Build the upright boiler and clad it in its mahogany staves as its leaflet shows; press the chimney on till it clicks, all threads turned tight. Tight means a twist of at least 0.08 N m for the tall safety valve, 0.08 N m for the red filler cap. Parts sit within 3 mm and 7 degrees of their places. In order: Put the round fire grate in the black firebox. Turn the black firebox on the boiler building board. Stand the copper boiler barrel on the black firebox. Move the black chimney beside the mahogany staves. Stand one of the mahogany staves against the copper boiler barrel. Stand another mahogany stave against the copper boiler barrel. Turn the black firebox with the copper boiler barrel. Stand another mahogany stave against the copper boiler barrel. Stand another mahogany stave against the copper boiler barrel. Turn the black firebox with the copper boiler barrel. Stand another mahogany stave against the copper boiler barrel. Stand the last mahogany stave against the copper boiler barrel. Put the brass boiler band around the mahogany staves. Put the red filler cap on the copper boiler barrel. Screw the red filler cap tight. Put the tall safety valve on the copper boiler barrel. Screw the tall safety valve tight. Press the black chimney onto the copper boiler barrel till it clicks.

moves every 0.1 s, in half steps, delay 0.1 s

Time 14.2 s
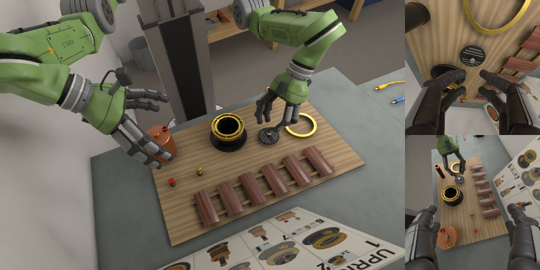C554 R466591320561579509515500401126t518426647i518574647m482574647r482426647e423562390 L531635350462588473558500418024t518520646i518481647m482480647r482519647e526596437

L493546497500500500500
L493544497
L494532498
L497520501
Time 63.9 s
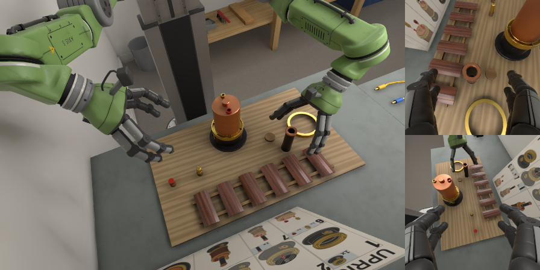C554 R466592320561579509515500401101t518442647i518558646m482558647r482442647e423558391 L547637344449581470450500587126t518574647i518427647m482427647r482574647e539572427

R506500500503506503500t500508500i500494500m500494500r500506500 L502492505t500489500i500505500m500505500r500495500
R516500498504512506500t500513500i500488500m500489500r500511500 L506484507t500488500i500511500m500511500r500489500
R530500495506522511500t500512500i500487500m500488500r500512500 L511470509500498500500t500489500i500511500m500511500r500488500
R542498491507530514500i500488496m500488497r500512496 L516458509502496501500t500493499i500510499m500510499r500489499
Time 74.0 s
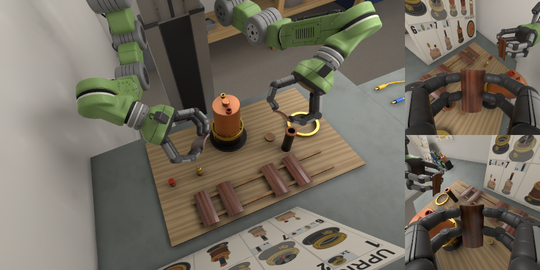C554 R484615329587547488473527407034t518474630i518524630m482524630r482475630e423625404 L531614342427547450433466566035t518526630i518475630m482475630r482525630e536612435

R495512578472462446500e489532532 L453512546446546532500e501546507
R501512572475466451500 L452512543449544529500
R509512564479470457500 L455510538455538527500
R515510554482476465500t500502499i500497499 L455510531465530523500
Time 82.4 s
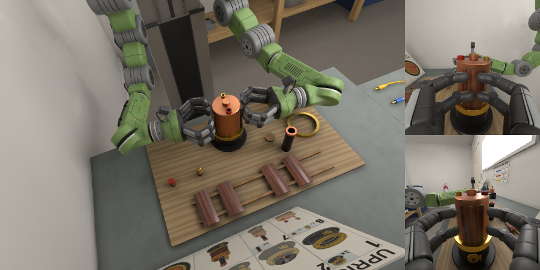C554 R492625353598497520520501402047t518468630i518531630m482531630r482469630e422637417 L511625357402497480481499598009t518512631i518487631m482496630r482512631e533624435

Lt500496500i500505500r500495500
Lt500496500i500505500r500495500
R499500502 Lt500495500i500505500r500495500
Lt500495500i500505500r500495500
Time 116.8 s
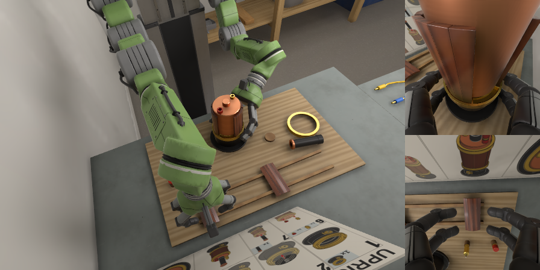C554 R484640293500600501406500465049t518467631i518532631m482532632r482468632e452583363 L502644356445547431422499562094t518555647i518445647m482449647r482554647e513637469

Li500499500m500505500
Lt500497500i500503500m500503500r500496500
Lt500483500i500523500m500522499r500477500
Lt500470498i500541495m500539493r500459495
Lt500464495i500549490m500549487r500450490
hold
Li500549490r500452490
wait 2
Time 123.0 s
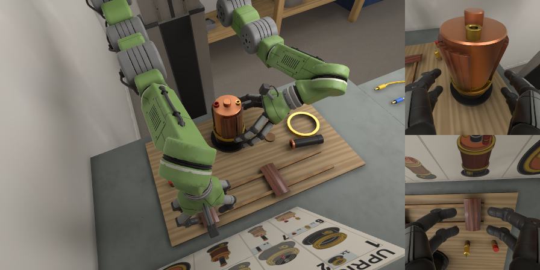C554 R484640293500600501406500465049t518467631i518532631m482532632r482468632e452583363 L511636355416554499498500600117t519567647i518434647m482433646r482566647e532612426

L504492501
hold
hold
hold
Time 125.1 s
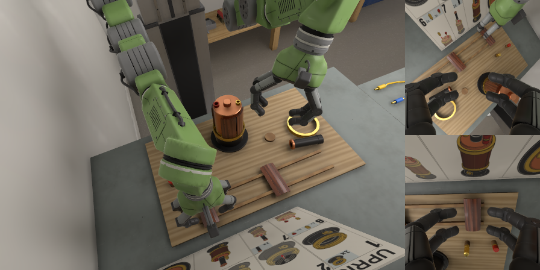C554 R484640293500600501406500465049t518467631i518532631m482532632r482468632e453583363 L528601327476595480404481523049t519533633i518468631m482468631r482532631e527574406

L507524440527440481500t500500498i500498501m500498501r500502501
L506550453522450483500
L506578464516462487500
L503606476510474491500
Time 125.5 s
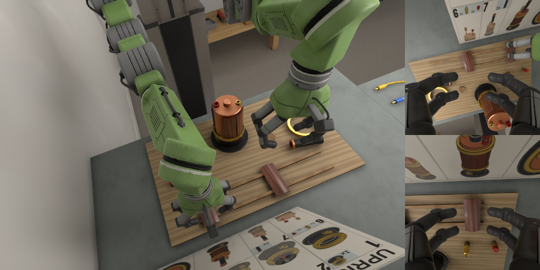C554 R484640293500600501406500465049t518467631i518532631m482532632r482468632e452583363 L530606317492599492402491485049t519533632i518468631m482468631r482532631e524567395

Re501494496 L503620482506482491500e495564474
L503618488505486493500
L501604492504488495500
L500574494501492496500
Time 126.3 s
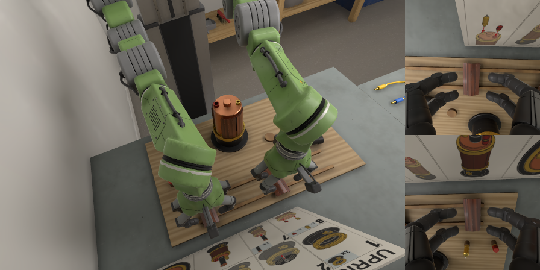C554 R484640293500600501406500465049t518467631i518532631m482532632r482468632e452583363 L532640310500600501406500465049t519533632i518468631m482468632r482532631e522578387

hold
hold
hold
R500498506 L499498508
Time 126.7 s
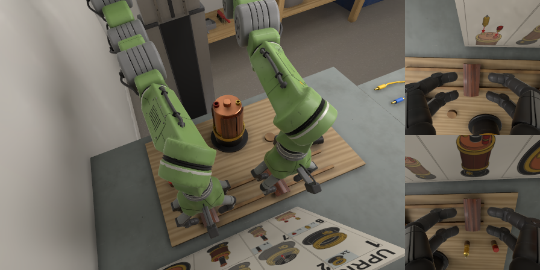C554 R484640293500600501406500465049t518467631i518532631m482532632r482468632e452583363 L532640310500600501406500465049t519533632i518468631m482468632r482532631e522579387

L501498509
hold
R498496506
hold
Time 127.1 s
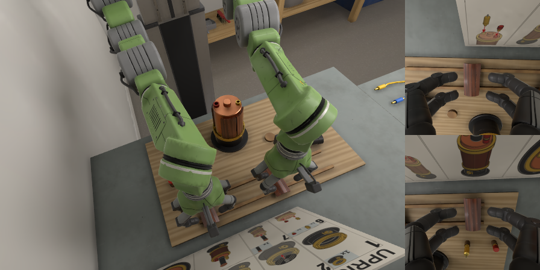C554 R484640293500600501406500465049t518467631i518532631m482532632r482468632e452583363 L532640311500600500406500465049t519533632i518468631m482468632r482532631e522579388

R498500506 L500500506
R499512504 L500510506
R499524504498500499500 L499524508498500499500
R498540506 L501542509
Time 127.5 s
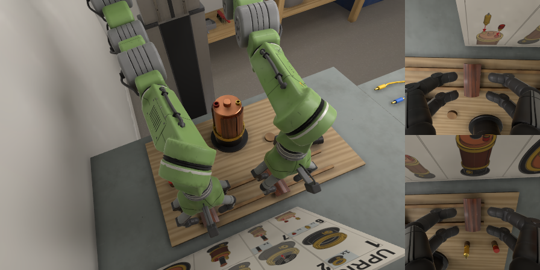C554 R484642293500600500406500465049t518467631i518532631m482532632r482468632e452585364 L532642311500600500406500465049t519533632i518468631m482468632r482532631e522581388

R500550506 L501550509
R500542506 L501542507
R500528504 L500530506
R499514504 L499514504
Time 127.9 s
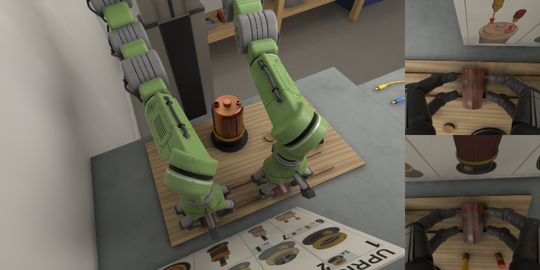C554 R484650293500600500406500465049t518467631i518532631m482532632r482468632e452589364 L532651311500600500406500465049t519533632i518468631m482468632r482532631e522586389

R498508506 L498506506
L500500506
hold
hold
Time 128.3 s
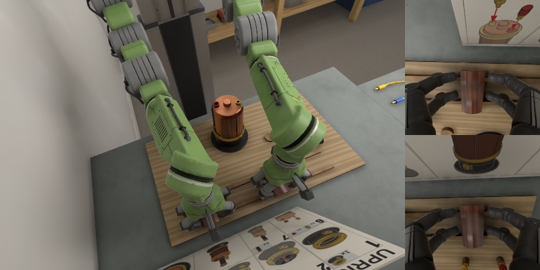C554 R484652294500600500406500465049t518467631i518532631m482532632r482468632e452591364 L532652311500600500406500465049t519533632i518468631m482468632r482532631e522587389

hold
Rt500503500i500497499m500498499r500502499 Lt500497499i500503499m500502499r500497499
Rt500505500i500495499m500495499r500505499 Lt500495499i500505499m500505499r500495499
hold
Rt500503500i500495500m500495500r500505500 Lt500496500i500505500m500505500r500495500
Rt500506500i500495500m500495500r500505500 Lt500494500i500505500m500505500r500495500
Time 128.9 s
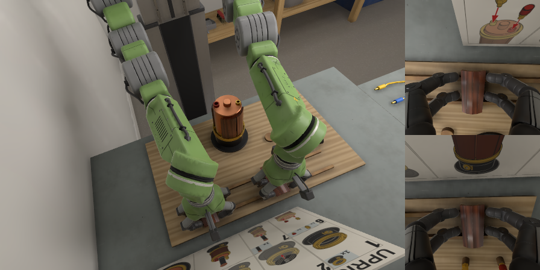C554 R484652293500600500406500465041t518471631i518529631m482529631r482471631e452591364 L532652311500600500406500465042t519529631i518471631m482471631r482529631e522587389

Ri500495500m500495500r500505500 Li500505500m500505500r500495500
Ri500495500m500495500r500505500 Lt500501500i500501500m500501500r500499500
Rt500499499i500497499m500497499r500502499 Lt500500499i500504498m500504498r500497498
Rt500501497i500494497m500495497r500505497 Lt500499498i500505498m500505498r500496498
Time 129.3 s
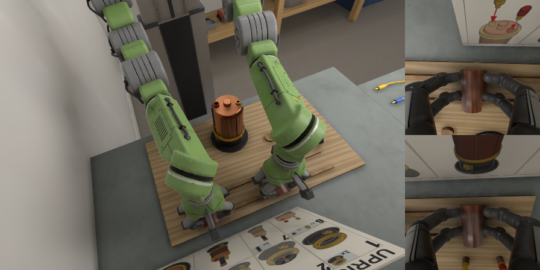C554 R484652294500600500406500465034t518475632i518525631m482525631r482475631e452590364 L532652311500600500406500465035t519526631i518475631m482475631r482525631e522586389

Li500504498
Ri500496498m500496498
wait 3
R499496504r500505499 L500496504
R499490504 L500492504
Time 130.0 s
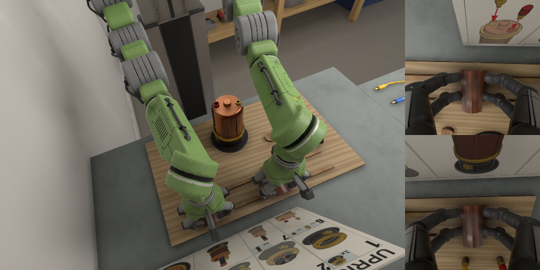C554 R484652294500600500406500465035t518474630i518525630m482524630r482475630e452590364 L532652311500600500406500465035t519526630i518475630m482475630r482525630e522586388

R499478504 L498480506
R499464504t500502500 L498466506e501494503
R500442504498500499500 L499448508497500501500e502494501
R499428508497498497500 L501432509495502502500
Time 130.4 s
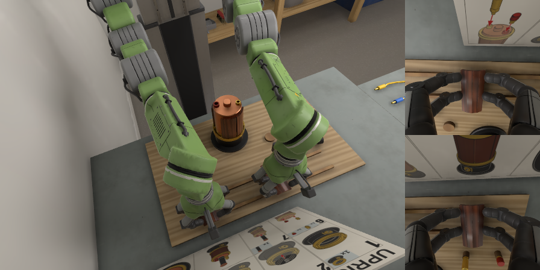C554 R484647293500600500406500465035t518474630i518524630m482524630r482475630e452589365 L532648311500600500406500465035t519526630i518475630m482475630r482525630e522586389

R500418515496492490500t500502499 L503424519490508504500
R500424528493484480500 L507428531482514508500
R499432539488472465500e458534541 L511432541469520513500
R499444551484464455500e446558547 L513440553461526517500e517538537
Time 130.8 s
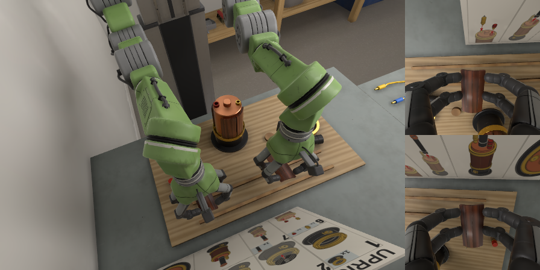C554 R485631296511599495410508458035t518474631i518524630m482524630r482475631e449585368 L533633314496599489404493472035t519526630i518475630m482476630r482525630e523589394

R496452557482458448500e465536527 L516448562453534520500e531574588
R500452558480456442500 L518450568446538521500
R501458561480454438500 L518460572441540524500
R501458561479452440500 L513458568441540524500
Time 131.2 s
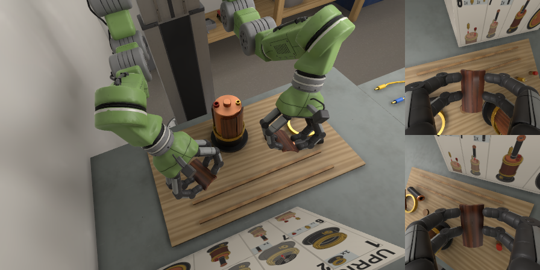C554 R486621308548587490433529431035t518474631i518524630m482524630r482475631e437596380 L536622326477588458403475501035t519526630i518475630m482476630r482525630e529604413

R499468560479452440500 L505470569443542524500
R501480561480452438500 L495480567443542524500
R502492564480452438500 L479492567440542525500
R502502565480452438500 L468500569440542525500
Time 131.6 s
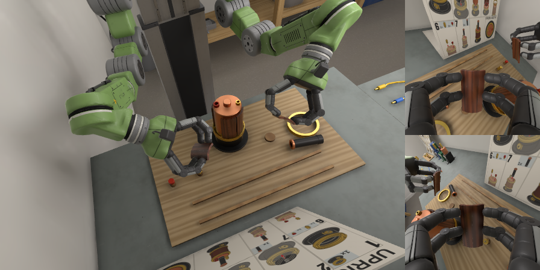C554 R487614322584554503480536409035t518474630i518524630m482524630r482475631e426609391 L534615341447555436416470545035t519526630i518475630m482476630r482525630e533622436

R503508568480452438500 L458506567440542525500
R503512566479454440500 L453510563443540524500
R507512563480456442500 L452512556445536523500
R510512560482460448500 L453510548451534521500
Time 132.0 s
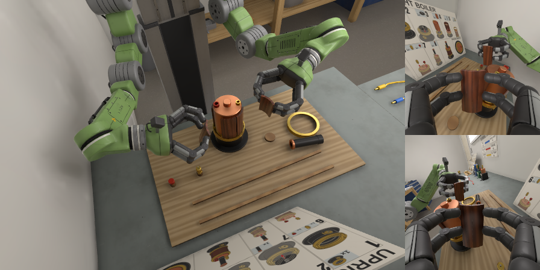C554 R488615336595519526522520405035t518474630i518524630m482524630r482475631e423617395 L524615354423519439436483575035t519526630i518475630m482476630r482525630e529633449

R512510555485466457500 L455510536461528517500
R517510550489474468500 L456508523471522514500
R518506542493482475500 L461506512478516511500
R518504535496486483500 L465504505484512507500
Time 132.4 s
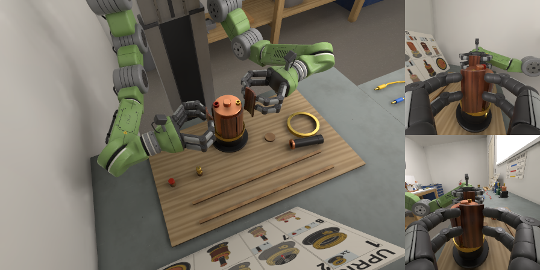C554 R491616345591501542542505409035t518474630i518524630m482524630r482475631e425620396 L516616359414500449449495586035t519526630i518475630m482476630r482525630e526636451

R512504524497490490500 L475502503490506503500
R508502516498494495500 L484502502495504502500
L492500503
hold
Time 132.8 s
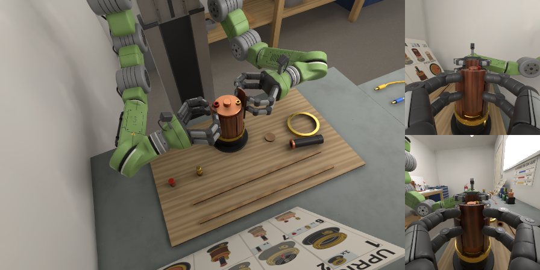C554 R493617350588496547547500412035t518474630i518524630m482524630r482475631e426622397 L511617360412495453453499588035t519526630i518475630m482476630r482525630e524638452

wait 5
L500500500
L501500498
hold
hold
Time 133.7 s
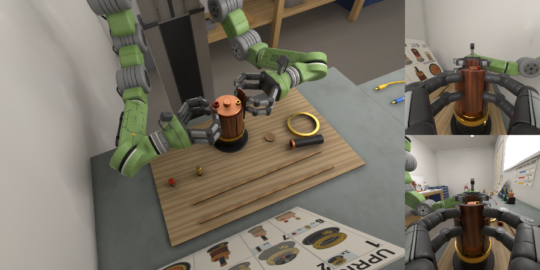C554 R493617350588496547547500412035t518474630i518524630m482524630r482475631e426622397 L511617359412495453453499588035t519526630i518475630m482476630r482525630e525638451

hold
R499504502497498497500 L499502502501498503500t500499500i500503500m500504498r500495498
R497510501496496494500 L499508502503496503500
R496514500496494494500 L501514503504494506500
R494514500494494493500 L502516501504492506500
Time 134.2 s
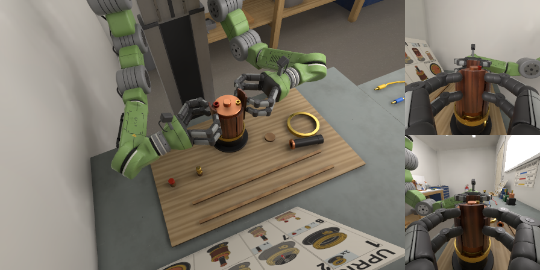C554 R493618350587494549549498413035t518474631i518524630m482524630r482475631e426622395 L511618359413494451451497587035t519526630i518476630m482476630r482525630e524638453

R495514502495494491500 L502516501504492506500
R495514502495494491500m500496499r500506498 L499514502504494506500
R499512504 L499510502
R501508503 L498506499
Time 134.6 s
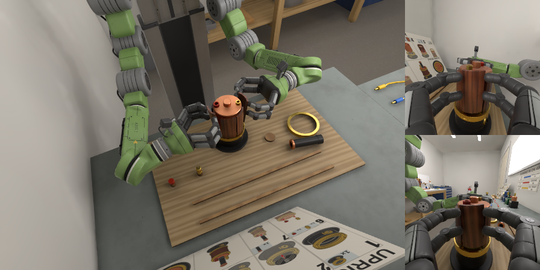C554 R492621350585491553552492415035t518474630i518524630m482524630r482475631e427622393 L512621359416492447448492585035t519526630i518476630m482476630r482525630e522639455

R502506505 L498504499500502500500
R500504504500504500500 L498504499500504500500
R500502506500508500500 L498502499500506500500
R498502506499510502500 L499502497500508500500
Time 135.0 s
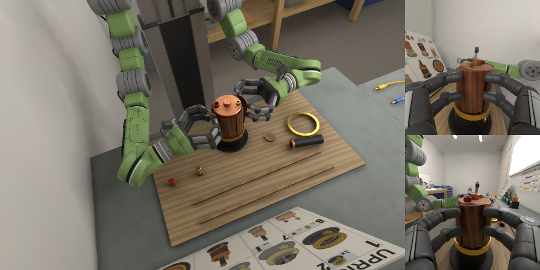C554 R492623350585491551551492414035t518474630i518524630m482525630r482475631e427623395 L512623358415492448449492586035t519526630i518476630m482476630r482525630e523639454

R497502507500510500500 L501500498500510500500
R498500506500508500500 L501500498499510497500
R499502502502504501500 L500502500497506497500
R503502499505500504500 L497504503496500494500
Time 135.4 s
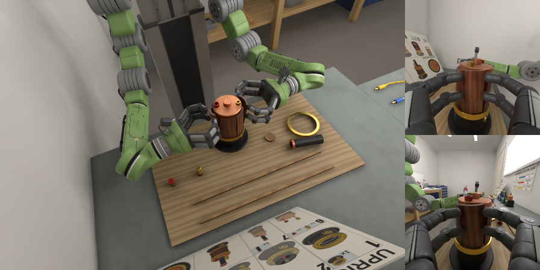C554 R492623351588492546545492411035t518474630i518525630m482525631r482475631e426625398 L512623358411492454455493589034t519526631i518476630m482476630r482526630e525638450

R503504497506498507500 L496506505494496493500t500498499
R505504498505496509500 L496506505495496491500
R504504500503496508500 L496504505497496492500
R504504500501496507500 L496502505496496494500
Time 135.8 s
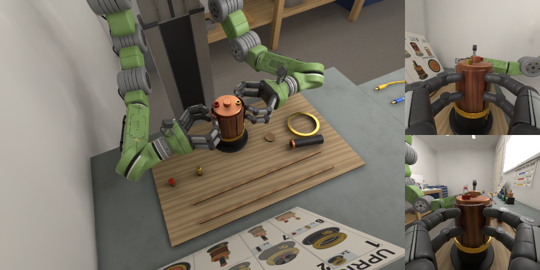C554 R493624350588494547547497412035t518474630i518525630m482525631r482475631e426624397 L511624358412494453453497588034t519526630i518476630m482476630r482526630e524639452

hold
hold
R499500502500500500500
hold
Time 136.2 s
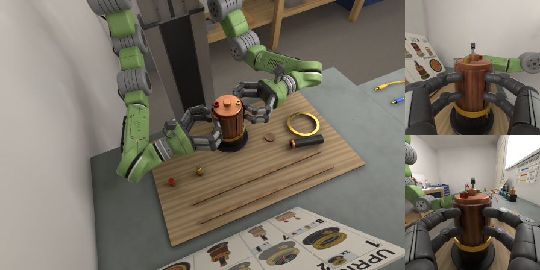C554 R493625350587496549549499413035t518474630i518525630m482525631r482475631e426623396 L510625359413496451451499587034t519526630i518476630m482476630r482526630e523639453

Ri500497499m500497499r500504498 Li500502499m500503498r500496498
R499498502500500500500t500501500i500499500m500499500r500502500 Lt500499500i500501500m500501500r500499500
Rt500499500i500501500m500501500r500499500 Lt500501500i500499500m500499500r500501500
Rt500498500i500502500r500498500 Lt500502500m500498500r500502500
Rt500497500i500503500m500503500r500497500 Lt500503500i500497500m500497500r500503500
Rt500495500i500506500m500506500r500494500 Lt500505500i500493500m500494500r500506500
Rm500506500 Lr500504500
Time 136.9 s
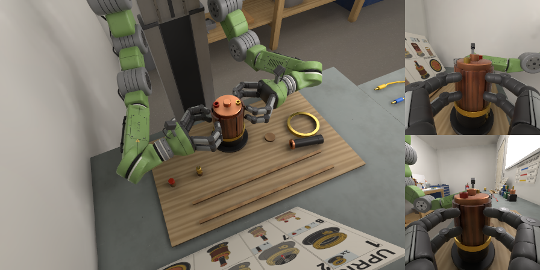C554 R493625350587496549549499413039t518472630i518527630m482526631r482473631e426623396 L511625359413496451451499587039t519528630i518474631m482474630r482528630e523639453

Lm500496500
hold
hold
hold
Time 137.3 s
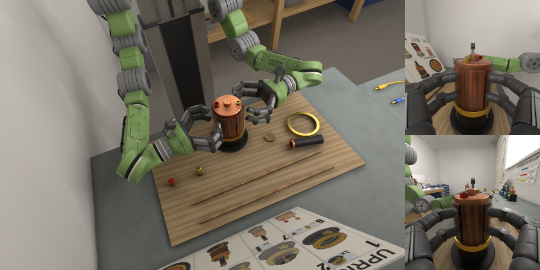C554 R493625350587496549549499413047t518468630i518531630m482531631r482469631e426623396 L510625359413496451451499587047t519532630i518469631m482469630r482531630e523639453

hold
hold
hold
hold
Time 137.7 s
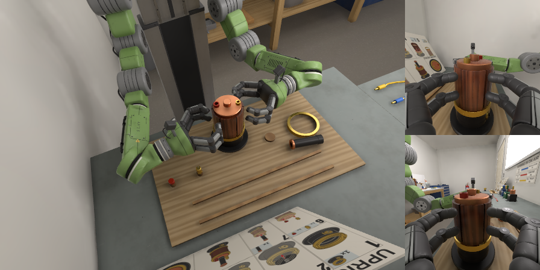C554 R493625350587496549549499413047t518468630i518531630m482532631r482468631e426623396 L510625359413496451451499587048t519532630i518468631m482469630r482531630e523639453

R494500500t500499501i500501501m500501501r500499501 L504500506t500502504i500496505m500496505r500504505
R488498493 L511498509t500506509i500491512m500493511r500507511
R477490482 L526492510501500498500t500514516i500491514m500490514r500510514
R469480470499502504500 L540484508501498496500t500516512i500487510m500487511r500513511
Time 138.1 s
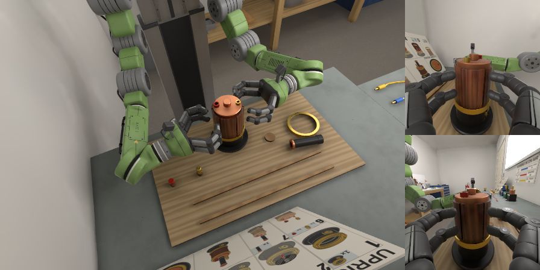C554 R491624348587496549549499413049t518467631i518532631m482532632r482468632e426623394 L513624360413496451451500587063t519539640i518460641m482461641r482539640e524639453

R460472456494506515500 L553480507509494493500t500517506i500482505m500481506r500519506
R453466444491510529500 L561482503520490487500t500512501
R450470443486516546500 L562490501533484477500
R447478444480522559500 L558502500546478467500t500504500
